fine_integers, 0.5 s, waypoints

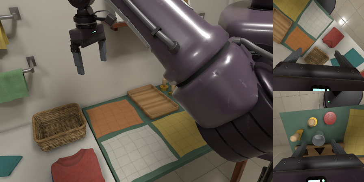R 53 -487 106, 0 1 -100, 58 81 0, 80. L 512 -17 406, 0 0 -100, 0 100 0, 110. Base. Camera 102 451 648, 40 -76 -51, -89 -45 -4
5301,-48664,10637,-9556,-29870,-60,8034,51203,-1729,40572,-15,-31411,-27,11000,0,0,0

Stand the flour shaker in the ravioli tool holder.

5619,-48803,5081,-9580,-29924,7,6807,51209,-1715,40572,-14,-31420,-15,11000,6,-20,3
